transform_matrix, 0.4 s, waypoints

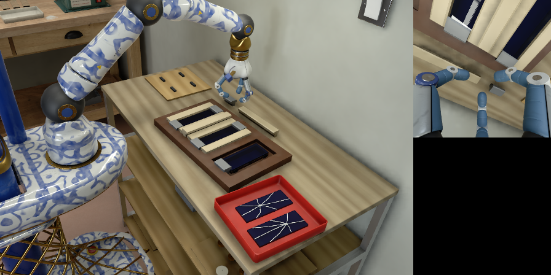R 614 -72 928, -1 0 -100, -2 100 0, 47, tips 0 -33 135, 27 15 133, -26 15 133. Base. Camera -147 -930 1592, 48 64 -59, 81 -58 3
matrix: -1.000 -0.016 -0.007 0.614 -0.016 1.000 -0.002 -0.072 0.007 -0.002 -1.000 0.928; gripper: 0.047; thumb: 0.000 -0.033 0.135; index: 0.027 0.015 0.133; middle: -0.026 0.015 0.133
base: 0.000 0.000 0.000

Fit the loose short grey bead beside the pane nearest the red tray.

matrix: -1.000 -0.017 -0.010 0.662 -0.017 1.000 0.007 0.003 0.010 0.007 -1.000 0.908; gripper: 0.049; thumb: 0.000 -0.032 0.134; index: 0.029 0.017 0.134; middle: -0.028 0.017 0.133
